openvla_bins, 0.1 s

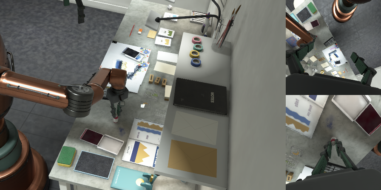R -141 97 1655, -11 68 73, -84 33 -43, 16. L -304 -357 1370, -11 68 73, -54 -65 53, 138. Camera 1355, 11 -68 -73

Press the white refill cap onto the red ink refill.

128 128 129 128 128 128 1 128 128 128 128 128 128 255
